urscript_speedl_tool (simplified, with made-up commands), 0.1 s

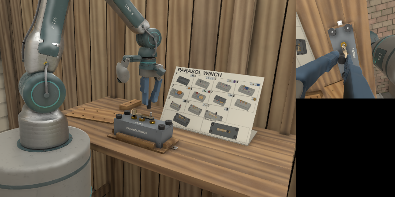R 5 297 1017, 0 100 0, -88 0 -48, 20. Base. Camera 465, 1 27 96, 100 -4 0

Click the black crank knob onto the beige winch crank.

speedl(in_tool([0.048, 0.003, 0.010, -0.15, -0.12, 0.00]), a=5)
rq_move(215)
set_base([0.000, 0.000, 0.00])
